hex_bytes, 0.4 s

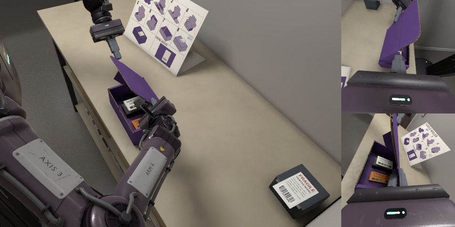R -23 667 615, -18 40 90, 67 -62 41, 6. L -155 626 800, 41 62 -67, -85 0 -52, 0. Base. Camera 1665, 4 76 65, 100 -6 0

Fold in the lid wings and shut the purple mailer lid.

7FD8007FD800800800FFFB978BB93F800800800FF0800800800
